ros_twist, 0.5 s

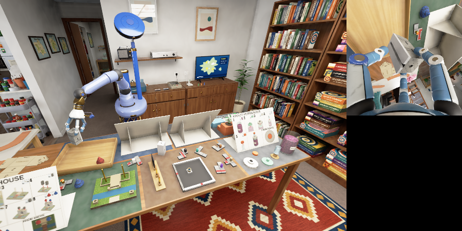R 621 -358 267, 32 -32 -89, 69 -57 45, 61, tips 0 -47 147, 31 15 152, -32 16 152. Base. Camera 1598 16 801, -84 28 -47, 32 95 -2

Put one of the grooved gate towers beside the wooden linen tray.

twist: {linear: {x: 0.002, y: 0.000, z: -0.222}, angular: {x: -0.04, y: -0.09, z: -0.25}}
gripper: {position: 0.047}
thumb: {thumb_x: 0.000, thumb_y: 0.000, thumb_z: 0.000}
index: {index_x: 0.000, index_y: 0.000, index_z: 0.000}
middle: {middle_x: 0.000, middle_y: 0.000, middle_z: 0.000}
cmd_vel: {linear: {x: 0.000, y: 0.000}, angular: {z: 0.000}}
